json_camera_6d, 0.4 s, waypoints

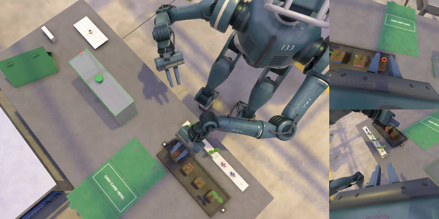R 43 -111 1071, 26 88 40, -94 32 -10, 20. L 48 183 1045, -54 66 52, -66 -72 22, 25. Base. Camera 1160, 0 -30 -95
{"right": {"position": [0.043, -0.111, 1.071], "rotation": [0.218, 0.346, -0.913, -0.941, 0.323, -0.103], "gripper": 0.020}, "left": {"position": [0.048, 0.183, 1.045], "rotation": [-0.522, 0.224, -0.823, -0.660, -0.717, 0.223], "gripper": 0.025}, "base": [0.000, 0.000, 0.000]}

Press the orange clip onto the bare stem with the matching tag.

{"right": {"position": [0.044, -0.111, 1.071], "rotation": [0.218, 0.346, -0.912, -0.941, 0.323, -0.103], "gripper": 0.020}, "left": {"position": [0.049, 0.189, 1.064], "rotation": [-0.522, 0.224, -0.823, -0.662, -0.716, 0.224], "gripper": 0.000}, "base": [0.000, 0.000, 0.000]}
